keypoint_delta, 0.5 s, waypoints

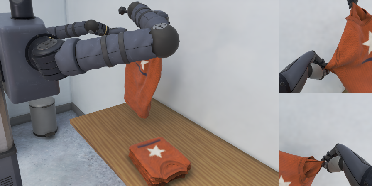R 104 224 1156, 35 82 46, 49 -58 65, 0, tips 15 40 125, 21 52 126, 2 47 125, -12 47 122, -28 49 110. L -43 354 1363, 55 82 18, -78 58 -24, 0, tips 13 -39 125, 22 -51 126, 3 -49 125, -12 -47 122, -28 -49 110. Base. Camera 769, 2 43 90, 100 -6 0

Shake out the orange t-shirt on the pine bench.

R511504505504496504503495503t505534483i498479491m502492495r500500500 L511504507504497500504496500t506466483i496522490m502508496
